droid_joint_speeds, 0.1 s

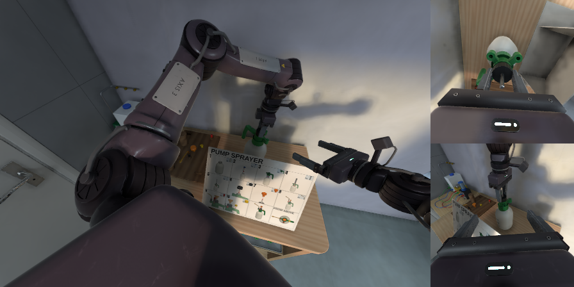R joints 104 40 -118 106 0 11 -89, 537 74 346, 25 89 -37, 96 -27 0, 110. L joints 116 28 -136 70 -69 32 -101, 593 284 248, -3 3 -100, -75 -66 0, 41. Torso joints 843. Base. Head 48 48. Camera 109 59 712, 44 50 -75, 75 -67 0

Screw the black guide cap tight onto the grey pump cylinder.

[0.00, 0.00, 0.00, -0.01, 0.00, 0.00, 0.00, 0.00, 0.00, -0.01, 0.00, -0.01, 0.00, 0.00, 0.00, 0.48, 0.000, 0.000, 0.000, 0.00, 0.00, 0.00]
